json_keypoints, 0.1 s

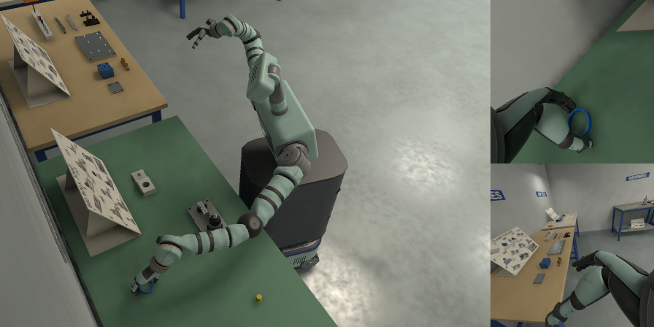R 358 -459 1148, 78 9 -62, 1 -99 -13, 81, tips 13 -10 103, 18 89 104, 3 90 105. L 733 483 832, 0 0 -100, -95 -31 0, 56, tips 13 -5 105, 20 -73 105, 5 -73 105. Base. Camera 717 1206 2235, -25 -62 -74, -95 30 8
{"right": {"points": [264.0, -469.9, 1222.1, 357.2, -409.4, 1154.3, 358.4, -509.2, 1141.7], "thumb": [12.6, -10.3, 103.3], "index": [17.8, 89.0, 104.3], "middle": [3.4, 89.6, 105.3]}, "left": {"points": [732.7, 482.7, 952.1, 696.9, 470.9, 832.1, 768.8, 494.6, 832.1], "thumb": [13.1, -4.9, 104.6], "index": [20.0, -73.5, 105.4], "middle": [4.9, -73.0, 105.2]}, "base": [0.0, 0.0, 0.000]}

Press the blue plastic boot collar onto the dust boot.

{"right": {"points": [264.0, -470.1, 1222.0, 357.1, -409.7, 1154.1, 358.3, -509.5, 1141.5]}, "left": {"points": [732.2, 482.6, 948.7, 696.2, 470.6, 828.7, 768.4, 494.5, 828.8], "thumb": [13.1, -5.3, 104.6], "index": [19.9, -73.4, 105.3], "middle": [4.9, -73.3, 105.5]}}
